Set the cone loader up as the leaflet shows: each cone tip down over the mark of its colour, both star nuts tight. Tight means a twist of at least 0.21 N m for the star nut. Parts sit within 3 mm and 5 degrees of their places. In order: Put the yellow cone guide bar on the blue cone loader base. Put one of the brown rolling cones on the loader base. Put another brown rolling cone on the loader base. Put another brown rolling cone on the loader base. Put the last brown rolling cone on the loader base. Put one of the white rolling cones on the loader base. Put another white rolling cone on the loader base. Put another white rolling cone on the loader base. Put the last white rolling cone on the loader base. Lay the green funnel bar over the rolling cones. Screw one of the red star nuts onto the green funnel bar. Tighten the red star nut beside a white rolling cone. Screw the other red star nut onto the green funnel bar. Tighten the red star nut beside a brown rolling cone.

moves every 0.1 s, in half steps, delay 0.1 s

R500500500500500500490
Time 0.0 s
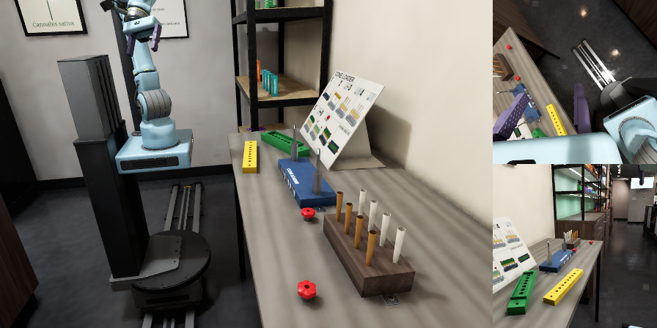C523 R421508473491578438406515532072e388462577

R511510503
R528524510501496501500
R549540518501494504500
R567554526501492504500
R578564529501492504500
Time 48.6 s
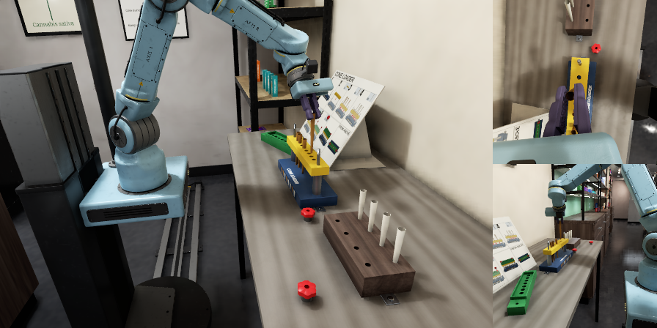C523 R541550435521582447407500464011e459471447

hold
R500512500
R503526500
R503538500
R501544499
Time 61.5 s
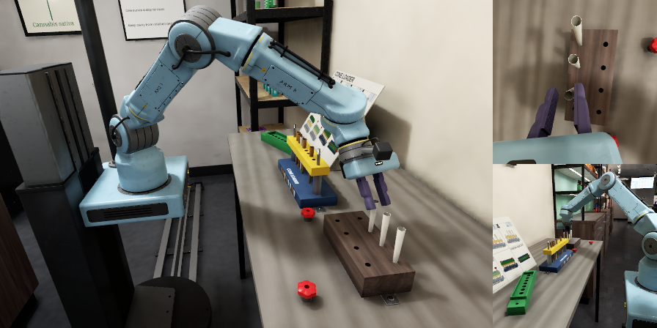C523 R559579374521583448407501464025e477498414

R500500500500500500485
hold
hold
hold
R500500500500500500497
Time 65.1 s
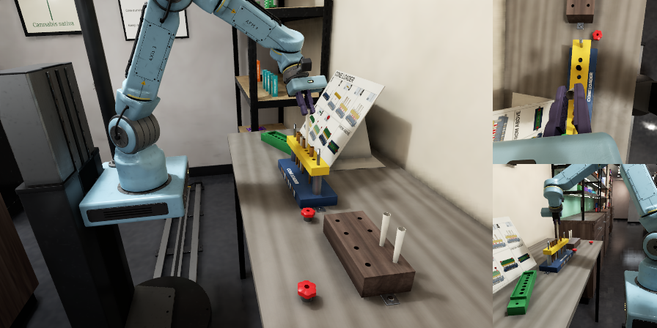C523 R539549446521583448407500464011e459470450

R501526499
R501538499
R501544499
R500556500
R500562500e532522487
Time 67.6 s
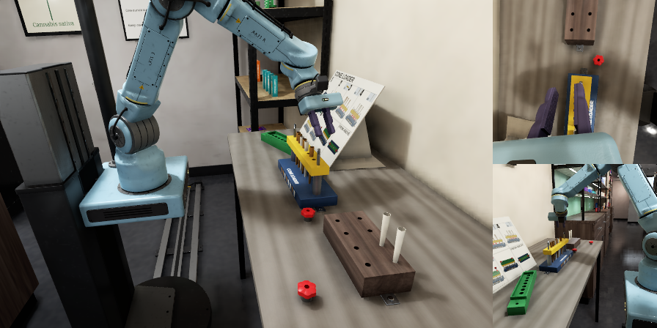C523 R545557418521583448407501464025e463476437

R525504396e511522452
R522508396e514528453
R523508398e514530453
R525512399e516536453
R525516399e518540451
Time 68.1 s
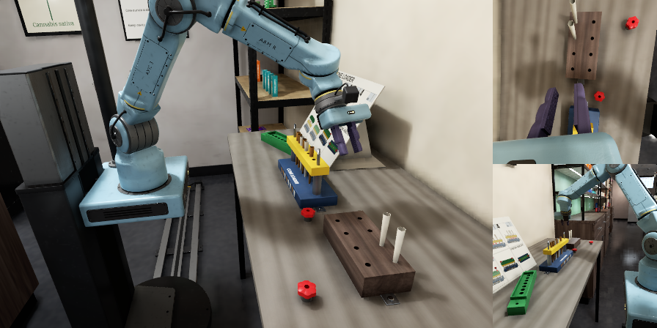C523 R552559390521583448407501464025e467483424

R523520398e521544449
R523524401e522548450
R521532410e522552453
R519538423
R512538451
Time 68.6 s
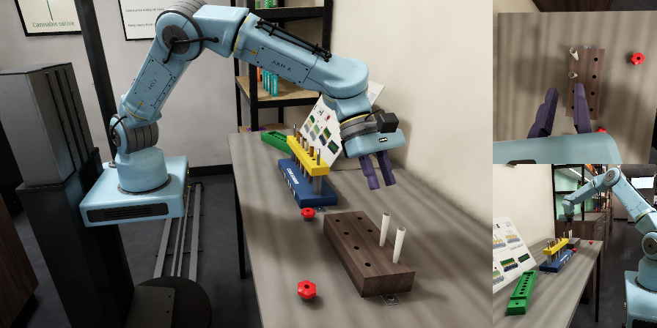C523 R558566365521583448407501464025e473497411

R505534476
R502518496
hold
R500500500499500501500
R500500500
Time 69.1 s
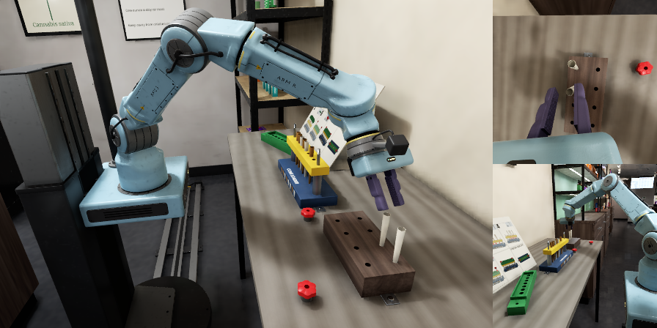C523 R558571362521583448407501464025e474500410

hold
R500502500
R504518502
R507534502
R507536502
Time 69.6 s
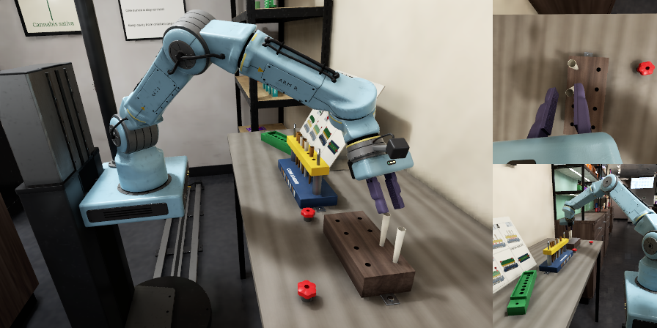C523 R559575362521583447407500464025e476502409

R506528503
R506516503
hold
hold
R499500499500500500485
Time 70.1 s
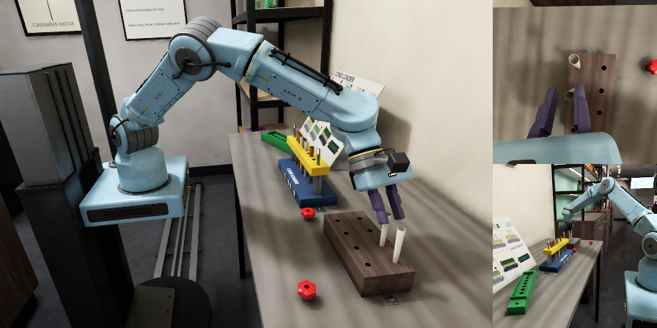C523 R560579362521583447407500464025e478504409

R500500500
hold
hold
R500500500500500500497
hold
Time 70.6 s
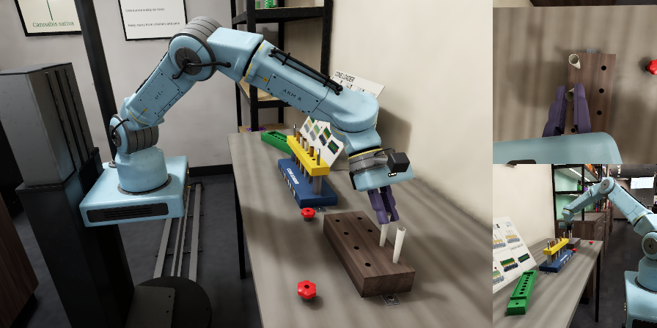C523 R560579362521583447407500464011e478504409

hold
hold
R499476501
R499452501
R500432500
R499428501e481476506
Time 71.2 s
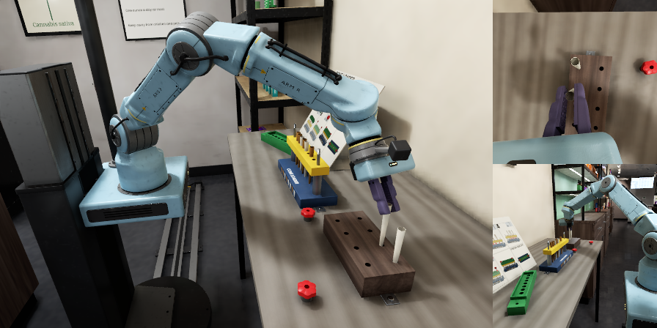C523 R560570362521582447407500464011e476500411

R496432517
R491438535
R486444562
R478442580
R476448589
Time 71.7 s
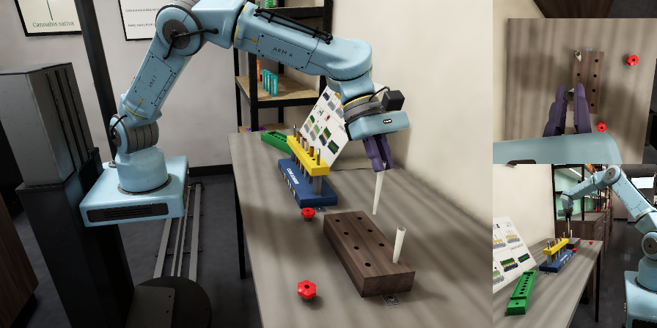C523 R557553374521582447407500464011e470489419

R476454595
R476460595e469454547
R476460598501500499500e468460545
R476464598e469462550
R474468599e473466551
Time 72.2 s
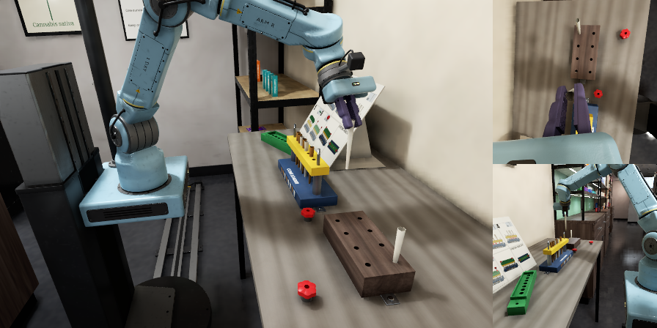C523 R550542400522582448407501463011e461476432

R475474601e476470548
R473478601
R474482602
R475490601
R477504594
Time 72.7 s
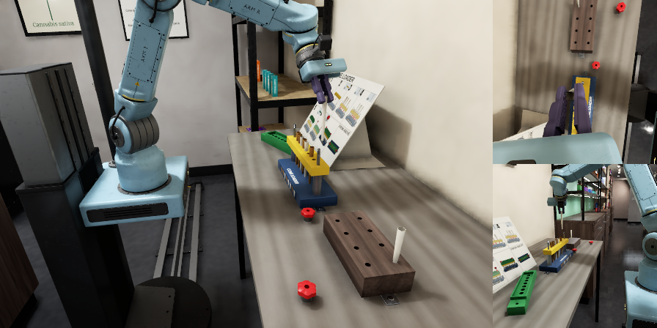C523 R543536428521582448407501463011e455469446

R479520581
R486538553
R496552525
R500554508e523512487
R500544503
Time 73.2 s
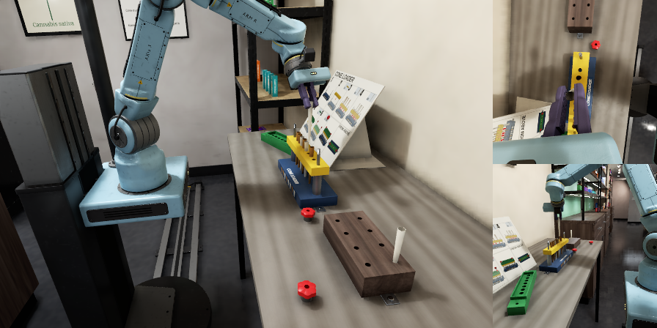C523 R540547441521583448407500464011e458470448

R499524499
hold
hold
hold
R501512499
R503526497
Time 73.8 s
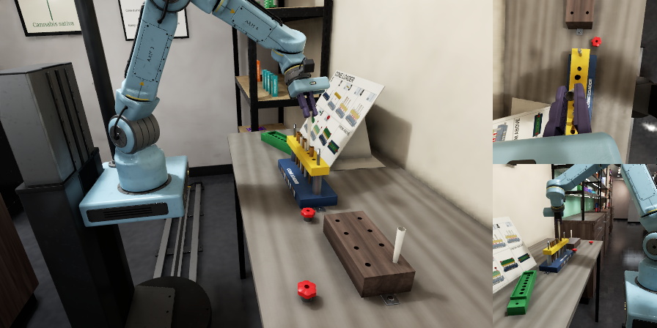C523 R540550441521583448407501464011e459471447

R501538499
R500544500
R500554500
R500564500
R501560501
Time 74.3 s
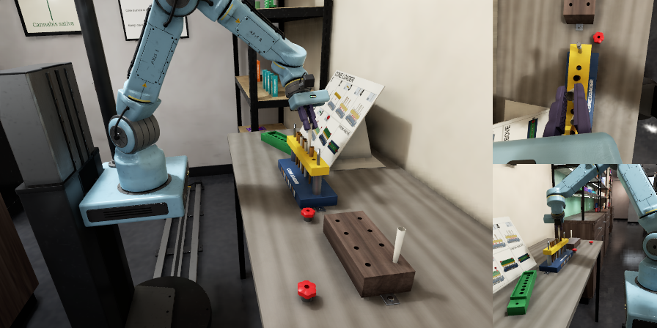C523 R540562440521583448407500464011e466475446

R499550501
R500536500
R500524500499500499508
Re506506492
hold
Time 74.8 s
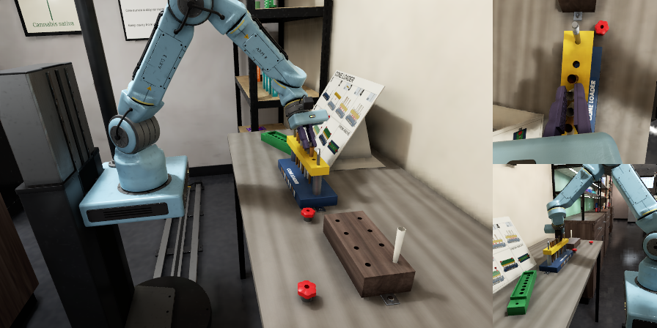C523 R540573441521582447407501464015e471478444

hold
R500500500
hold
hold
R497484500
R494466497500500500506
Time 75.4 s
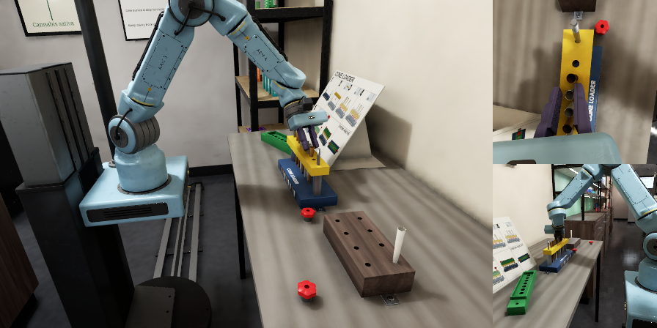C523 R540572441521582447407501464019e470478444

R496452496
R501448489
R509454465
R514464436501500501500
R520476412
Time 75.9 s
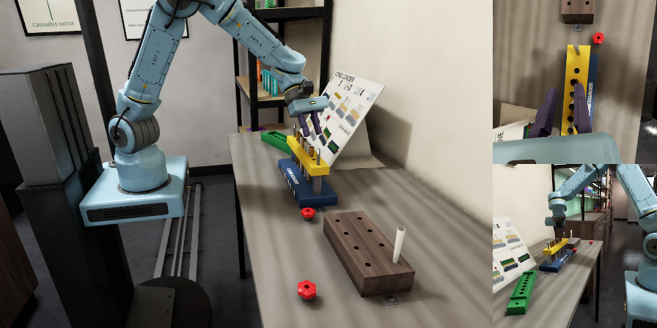C523 R540560435521582447407501464025e463474443

R522484396e495510456
R524492392e501518450
R525498391e506522454
R525500391e511524452
R524504392e512528451
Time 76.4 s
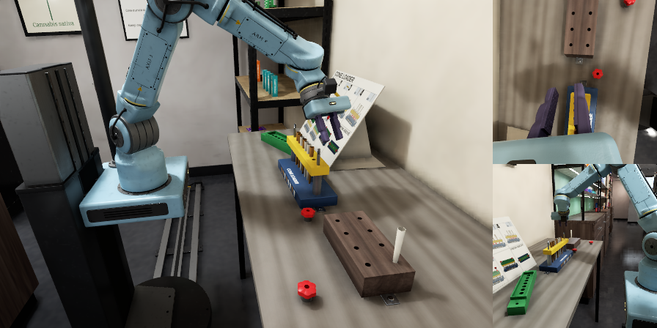C523 R547557407521583448407501464025e464478431

R525506391e515532448
R525508391e517538447
R525512394e518542448
R523516395e521548449
R523520395e522552450
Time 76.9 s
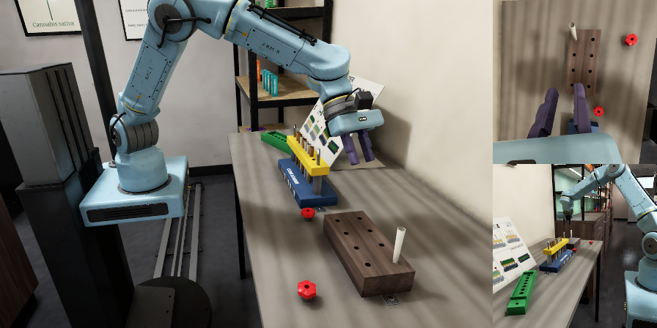C523 R554560378521583448407501464025e469489417

R523524395e524558449
R523532403e526562452
R521538416e526562457
R514538447497500500500e518546473
R505534476
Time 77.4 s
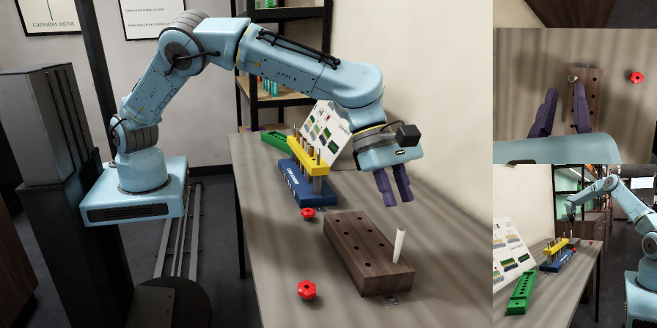C523 R559568352521583448407501464025e475505405

R502520496
hold
hold
hold
R504518502
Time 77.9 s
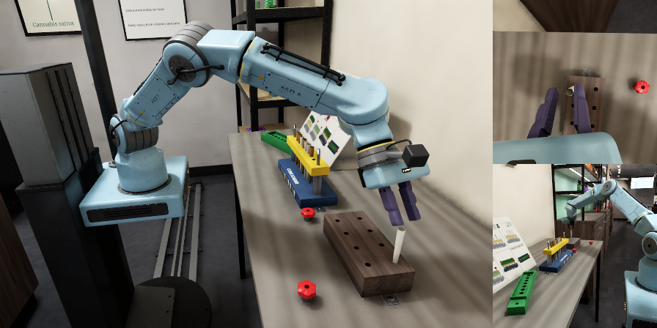C523 R560571350521582447407501464025e475506405

R507534502
R507538502
R507528502
R506516503
hold
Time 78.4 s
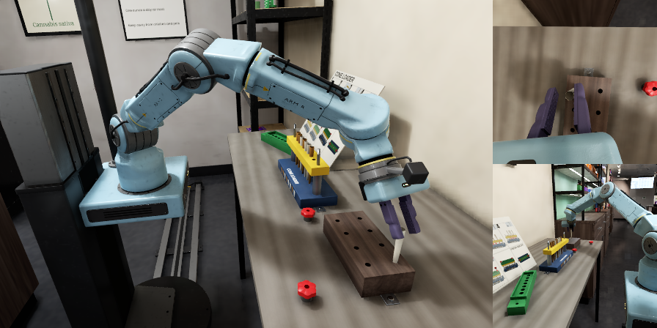C523 R561579351521582447407501464025e478510404

hold
R500498500500498500485
R500500500
hold
hold
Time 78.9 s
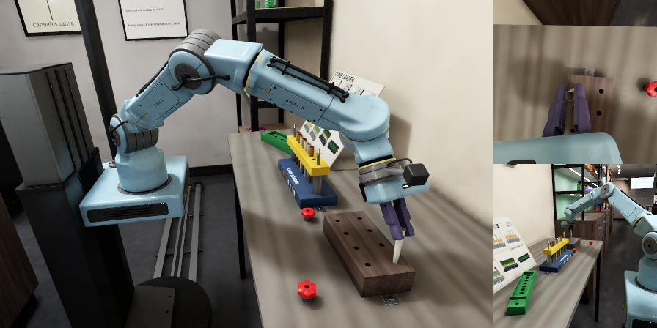C523 R561579351522582447407501463012e478509404

R500500500500500500497
hold
hold
hold
R500476500
R500452500
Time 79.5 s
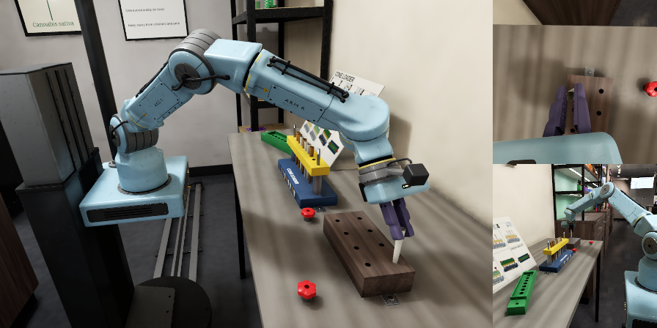C523 R561577351521582447407501463011e478509404

R499432501
R498428504
R495430518
R491438538501502501500
R484442563e474448531
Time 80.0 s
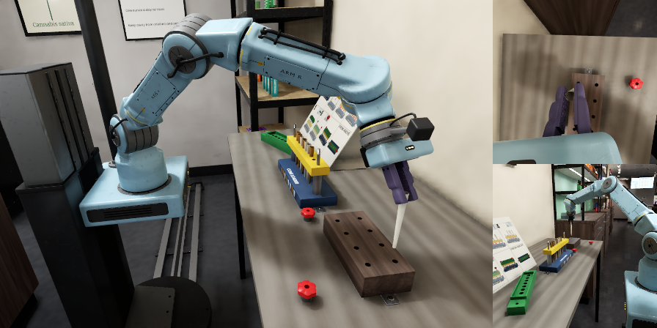C523 R560559355521582447407501463011e474500409

R479446581500500500500e467440538
R474448591e464436546
R476456595
R476460598
R474464599
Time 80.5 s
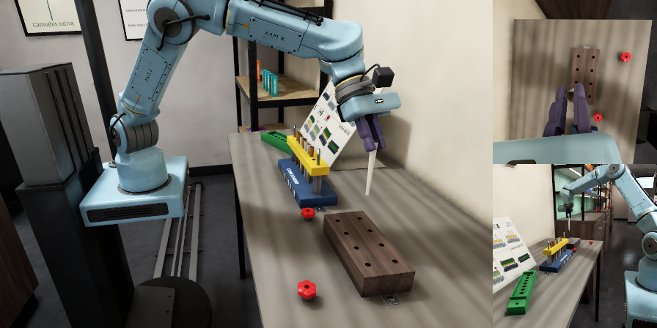C523 R554546379521582447407500463011e465484422

R475466601
R475470601
R474472602e471464548
R474476602e472470544
R474484602
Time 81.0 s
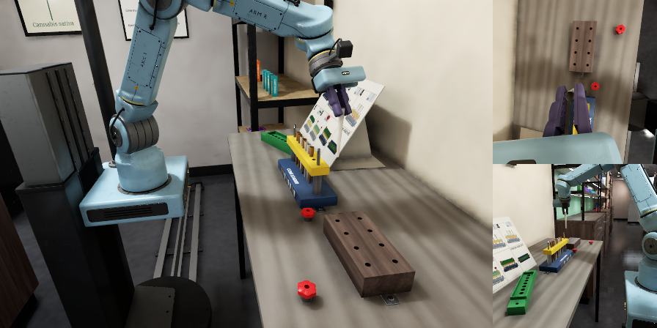C523 R547538407521582447407500463011e458473436

R474490605
R476502592
R481518574501500499500
R489538548
R495550521
